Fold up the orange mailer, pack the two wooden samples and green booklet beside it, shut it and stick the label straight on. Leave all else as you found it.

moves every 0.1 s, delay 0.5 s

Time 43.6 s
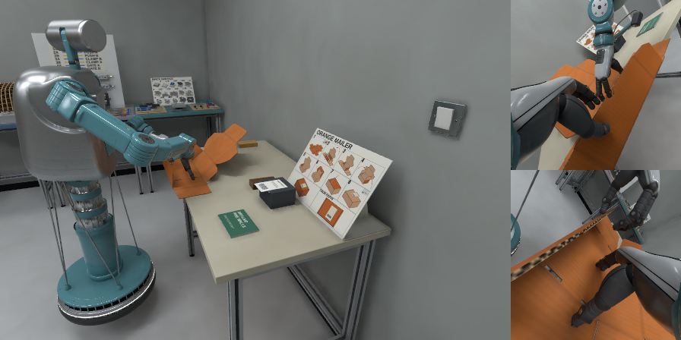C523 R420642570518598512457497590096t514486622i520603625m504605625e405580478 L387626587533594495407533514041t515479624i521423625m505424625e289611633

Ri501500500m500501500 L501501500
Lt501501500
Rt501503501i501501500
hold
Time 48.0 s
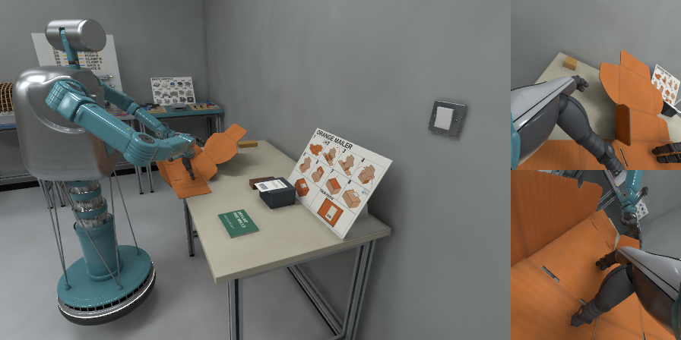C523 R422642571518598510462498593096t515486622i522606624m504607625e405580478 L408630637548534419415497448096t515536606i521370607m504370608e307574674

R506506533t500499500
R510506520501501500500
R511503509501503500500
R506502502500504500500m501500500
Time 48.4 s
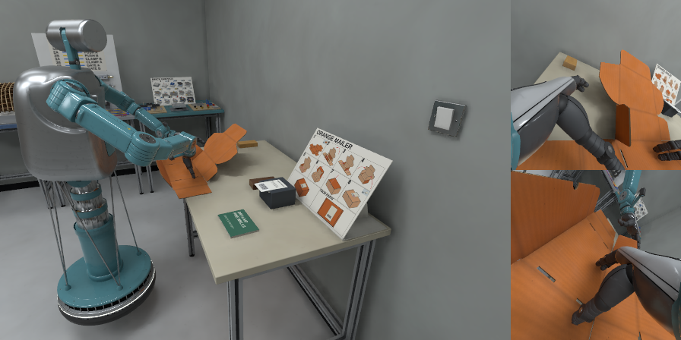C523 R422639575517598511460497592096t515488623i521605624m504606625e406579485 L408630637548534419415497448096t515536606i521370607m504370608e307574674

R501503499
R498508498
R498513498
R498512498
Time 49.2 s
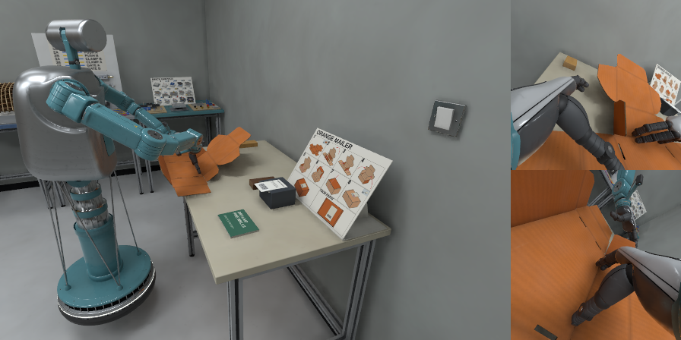C523 R426642588518598511462496593096t515487623i521605624m504607625e406581495 L408630637548534419415497448096t515536606i521370607m504370608e307574674

R500504497t503504502m500499501e502498498
R499495497t504505502
R496490489m501498501
R493490476
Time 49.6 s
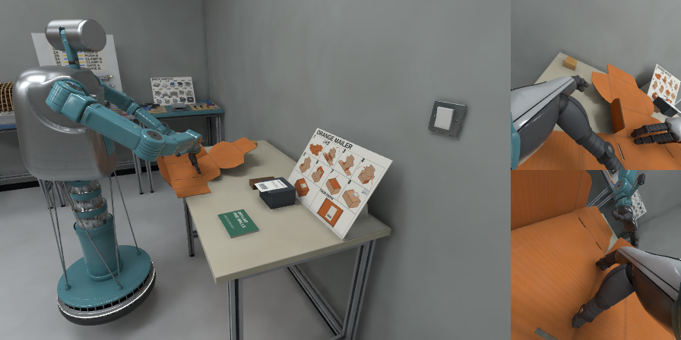C523 R425642588518598511463497593096t513486622i521605624m504607625e406581495 L408630637548534419415497448096t515536606i521370607m504370608e307574674

R492495465501499500500t500499500i500501500m500501500
R492498462t498498499
R494503471t498498499
R497511486
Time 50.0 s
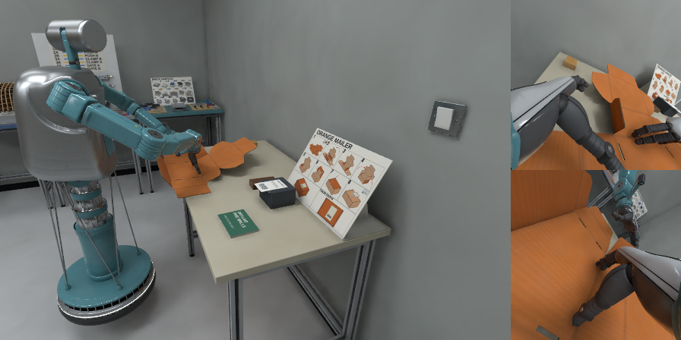C523 R425640586518598510462497593096t516490624i521605624m504606626e407580493 L408630638548534419415497448096t515536606i521370607m504370608e307574674

R499515497
R500514500
R500510499
Rt501502501
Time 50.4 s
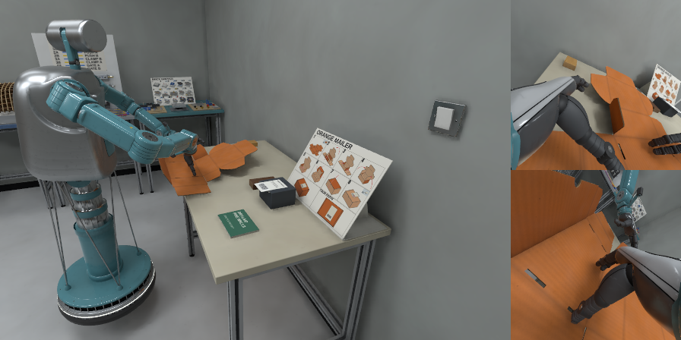C523 R422639572518598511462496592096t515488623i521606624m504607626e405579478 L408630637548534419415497448096t515536606i521370607m504370608e307574674

hold
Rt502503501m500499500
Rt502504501
L502502500
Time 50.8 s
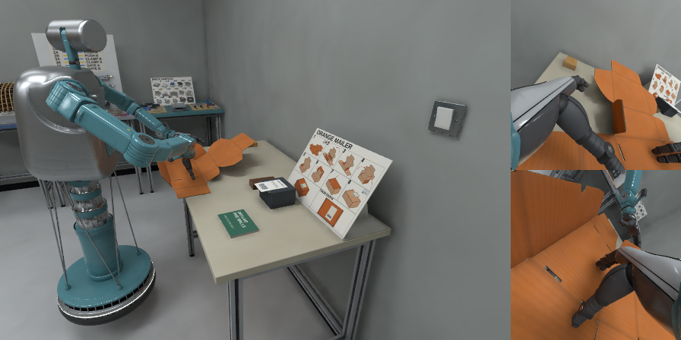C523 R422642571518598511462496592096t514486622i521606624m504607626e404580478 L408630637548534419415497448096t515536606i521370607m504370608e307574674

Rt503504502m501499500 L505511498498499497500
Rt503505502 L508520494497499495500
Rt503504501 L510525485497499495500
Rt503503500 L514523475
Rt505504501 L517516465498500499500
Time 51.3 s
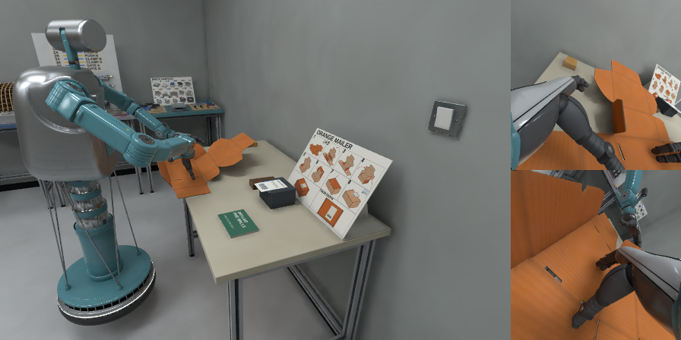C523 R422642571519598511462497592096t514486622i521606624m504607625e404580478 L408630637548534419415497448096t515536606i521370607m504370608e307574674

R500509498 L518509460
Rt505505502 L517505461
Rt506505502m500498501 L515501465500499500500
Rt504506502 L511500475
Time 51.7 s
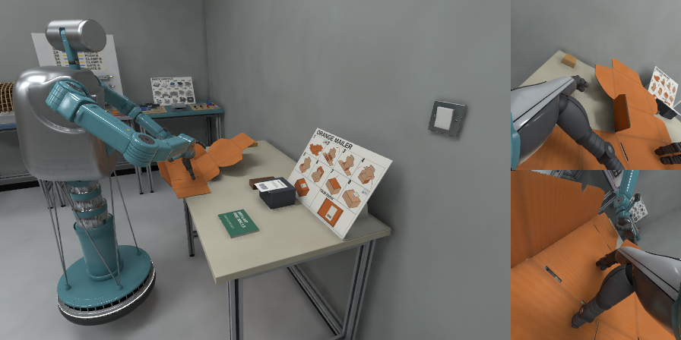C523 R422642571519598511462497592096t514485621i521606624m504607625e405580478 L412639631551528418415500447096t515536606i521370607m504370608e312584667

Ri500499500 L504500486501500500500
Rt504507502 L497498493505501499500
L492496495508502499500
Rt504508503m499498501 L488496497510502500500
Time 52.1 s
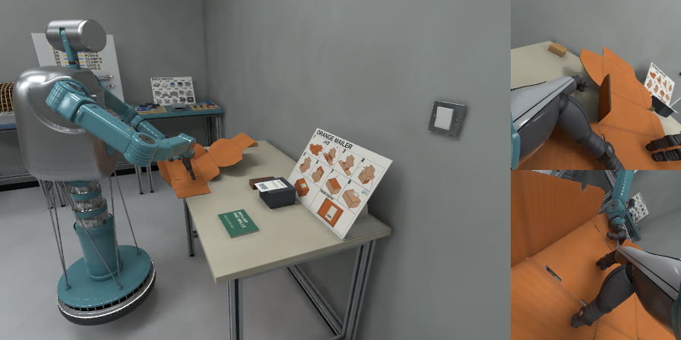C523 R422642571519598510462498592096t515485622i521606624m505607625e405580479 L418641617550526418415500448096t515536606i521370607m504370608e316593659

Rt504508503 L490497498509502500500i500500501
Rt504509503i500498501
Ri500496501 L499500500
Rt504510502i500495501m500498500
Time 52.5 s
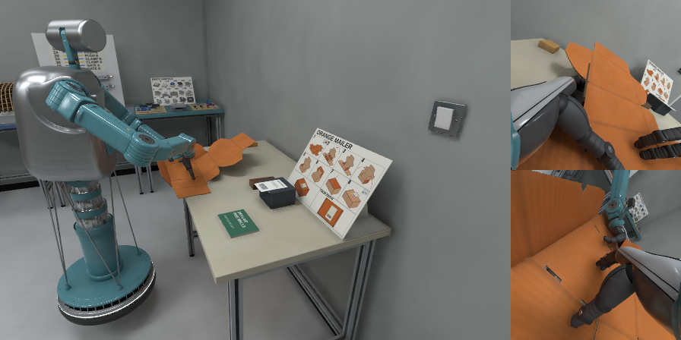C523 R422642571519598511462497592096t515485622i521606624m505607625e405580479 L419640611550530419415503448096t515536606i521370606m504370608e313596656

R501501500500500500500t504510503i500495501 L501501500i500502501
Rt504511503i500494502
Ri500493502 L501500500
Rt502508502i499494502m500501500
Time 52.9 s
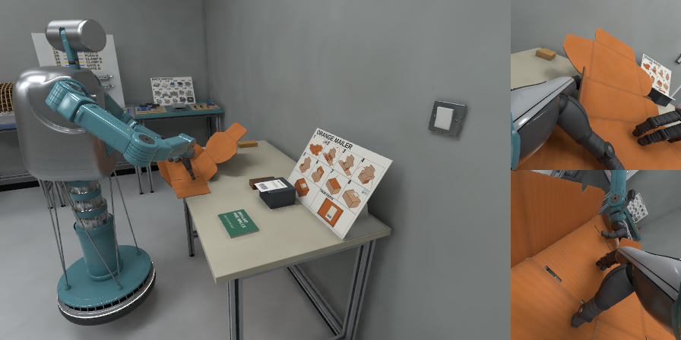C523 R422642571519598511461497592096t515486622i521605624m504607626e405580478 L415639611549537421413508451096t515536606i521369606m504370608e309597656

Ri499494501
Rt501507502
Ri500495501
R499508499500500501500t501506501 L499500500501500500500
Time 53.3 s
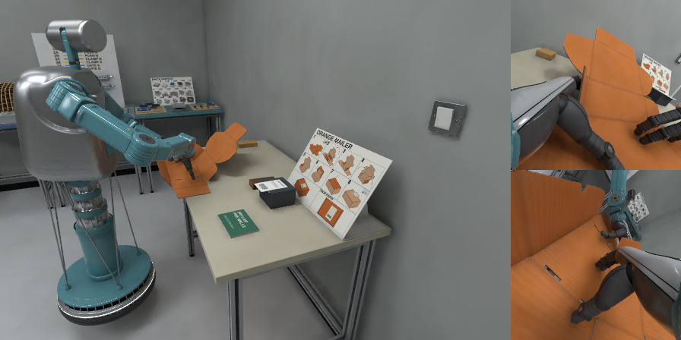C523 R422642571519598510461498592096t517489623i521602625m504605625e405580479 L416640611549537421413508451096t515536606i521371607m504370608e309597656

R499513498501500502500t500506501i501495501 L497500501503500499500i501500500
R499514498 L496502501505502497500
R499514497 L497506500506503495500
Ri501496501 L500508499505503495500
Rt501508501 L501508498504503495500
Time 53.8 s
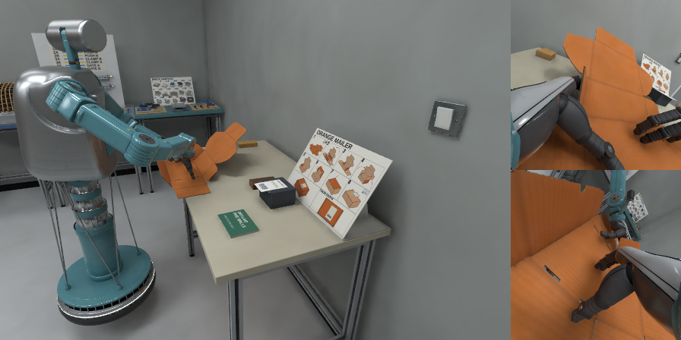C523 R422642571519598511461497592096t517490624i520598626m504606626e405580478 L415639611549538421413508451096t515536606i521371607m504370608e308597656

R500509497i502496501 L501506498
R500503497t501507501 Lt496499500
R500497498t502504500i502496501 L500504498501501499500
R499492499t501501499 L500503498t493499501
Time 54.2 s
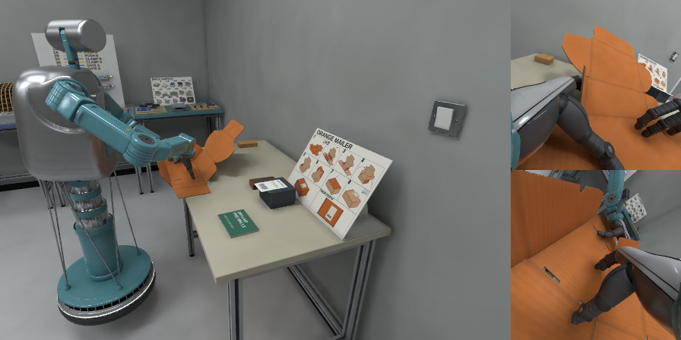C523 R422642572518598512462496592096t515489623i520596626m504606626e405580478 L414641611549540423413518455096t517537606i521370607m504370608e309596657

R500492501t501498499i501501500 Lt492499501
R500496501t499496501i500510498 Lt491498501
Rt499496501i499511498 Lt490498501
Rt499497500i499508498 Lt489498501
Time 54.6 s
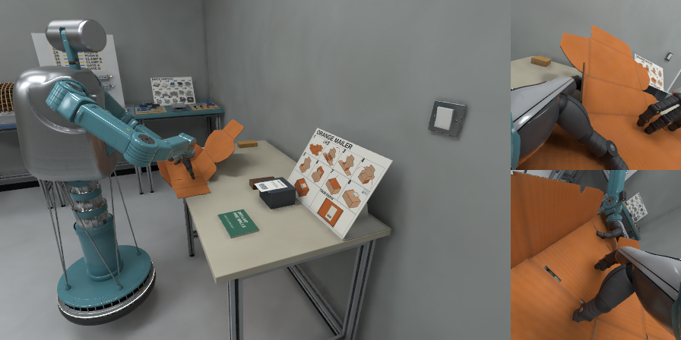C523 R422641571518598511462497592091t516494623i521594627m504606626e405580478 L414642611548540422412519456096t520537605i521370607m504370608e311595658

Ri500503499
R501496500t500503501i500496501m500496500 Lt489498501
R502486499500501501500t500509501i500489501m500490500 Lt489498501
R503481498500505503500t500510501i500488500m500489500 Lt488498501
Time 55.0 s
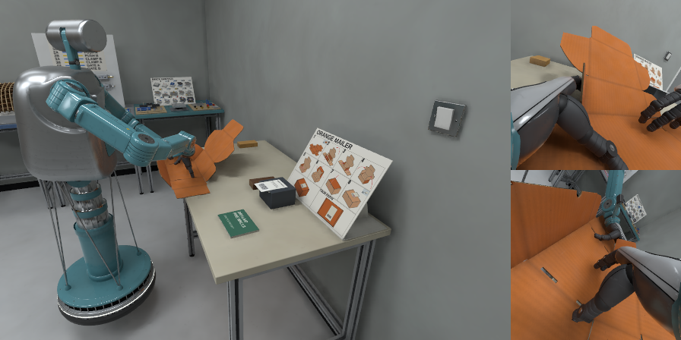C523 R421639571517598512461496592096t516489623i521603625m504606626e405579477 L414642611547540422412519456096t519537606i521370607m504370608e311595658

R506487495500511507500t500511500i500490499m500489500 Lt488497501i500501501
R509494492500515509500t499511500i500490500m500488500 Lt487497501
R510497491500516510500t499511500i500488500m500488500
R510498491500516510500t500512500i500489500m500488500 Lt487497501
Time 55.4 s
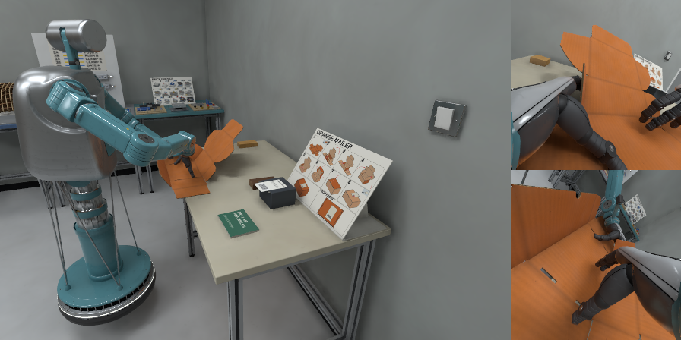C523 R422636571517598512462496592093t516492624i521598626m504601626e405578477 L414641610547540422412518456096t518537606i521370607m504370608e311595658

R510498491501517510500t500511500i500496500m500495500 Lt487497501
R510498491501517510500t500503500i500497500m500495500 Lt486497501i501501501
R510498491500517510500t500502500
R510498491500516511500i500498500m500498500e499496492 Lt486497501
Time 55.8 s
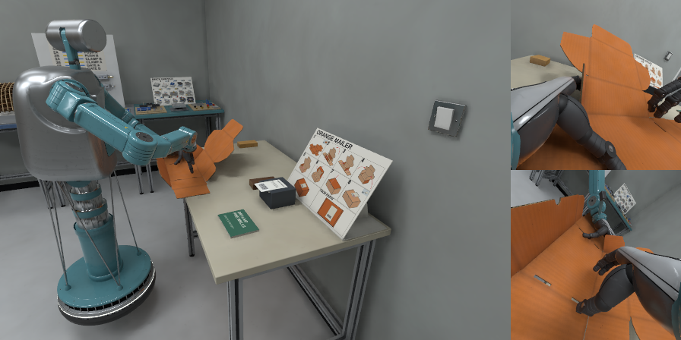C523 R425632567506599509484492598060t515508625i521582626m504584626e405577474 L414641610547540422412518456096t517537606i521370607m504370608e311595658

R510498491501516511500t501510499i500493499m500497499e499495492
R511498490501517510500t500501500i500499500m500499500 Lt485497501
R510498490500517510500t499500500i500501500
R509498490500516510500t500497500
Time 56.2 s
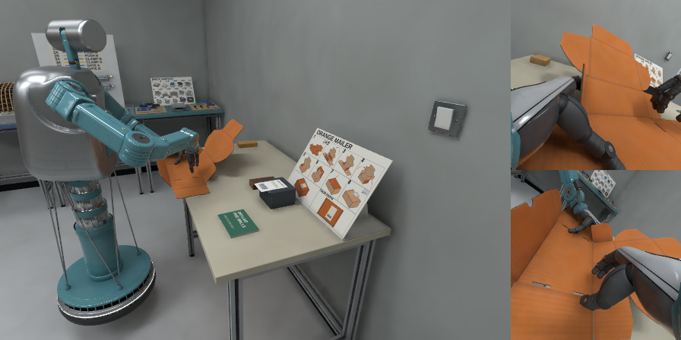C523 R428631564494599510510491599048t515514625i521577625m504578626e404577470 L414641610547540422412518456096t517537606i521370607m504370608e311595658

R510498491500516510500t500499500
R510498491500517510500
R510499490500517510500 Lt484496500i501501500
R509498490501516510500
